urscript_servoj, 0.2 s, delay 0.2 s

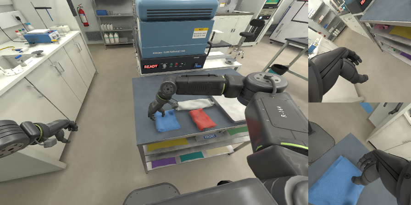R joints 92 42 -101 108 98 -62 -28, 451 -100 50, 0 -28 -96, 0 96 -28, 36, tips 12 15 104, 18 64 105, 3 63 105, -11 65 103, -23 66 92. L joints 106 92 -112 140 59 -59 46, 400 294 91, 0 0 -100, -99 17 0, 40, tips 12 -13 104, 17 -65 105, 3 -65 105, -11 -66 102, -23 -68 92. Torso joints 615. Base. Camera 132 -14 506, 68 -13 -72, -19 -98 0
servoj([1.5999, 0.7330, -1.7582, 1.8813, 1.7049, -1.0790, -0.4811]) # right
rq_move(142) # right
set_thumb([0.012, 0.015, 0.104]) # right
set_index([0.018, 0.064, 0.105]) # right
set_middle([0.003, 0.063, 0.105]) # right
set_ring([-0.011, 0.065, 0.103]) # right
set_little([-0.023, 0.066, 0.092]) # right
servoj([1.8570, 1.6064, -1.9600, 2.4378, 1.0354, -1.0233, 0.8063]) # left
rq_move(130) # left
set_thumb([0.012, -0.013, 0.104]) # left
set_index([0.017, -0.065, 0.105]) # left
set_middle([0.003, -0.065, 0.105]) # left
set_ring([-0.011, -0.066, 0.102]) # left
set_little([-0.023, -0.068, 0.092]) # left
set_torso([0.615])
set_base([0.000, 0.000, 0.0000])

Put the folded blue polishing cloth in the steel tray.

servoj([1.5705, 0.6758, -1.7824, 1.8559, 1.6486, -1.0616, -0.4390]) # right
rq_move(141) # right
set_ring([-0.011, 0.064, 0.103]) # right
set_ring([-0.011, -0.065, 0.102]) # left
